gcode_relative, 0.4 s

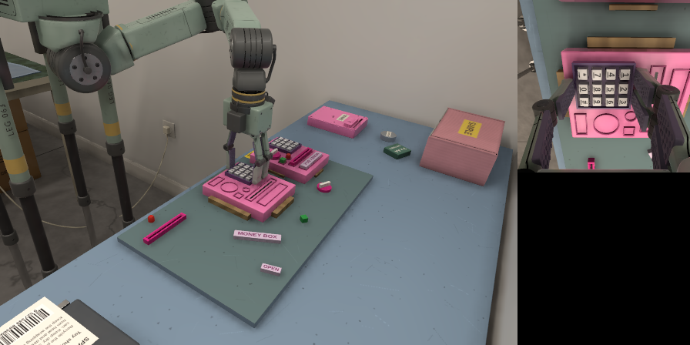R 636 79 54, 0 0 -100, 100 0 0, 64. Base. Camera 1010 -476 451, -45 73 -52, 83 55 6

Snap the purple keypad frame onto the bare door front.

G91 G1 X0.0 Y0.1 Z-6.9 A0.0 B0.0 C0.0 S54.5
